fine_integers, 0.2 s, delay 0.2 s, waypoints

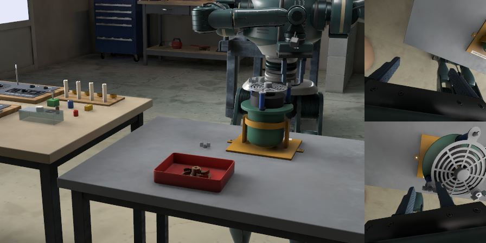R 364 62 236, 1 0 -100, 24 -97 0, 46. L 299 373 310, 0 0 -100, 0 -100 0, 110. Base. Camera 2080 113 599, -93 -23 -29, -24 97 0
36396,6231,23601,31173,3793,78,4566,29896,37322,30953,-31411,-36,-21,11000,0,0,0

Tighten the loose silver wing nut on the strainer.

33086,7141,23602,30434,7727,-1,4566,29867,37298,30976,-31410,-36,-27,11000,-38,27,-1
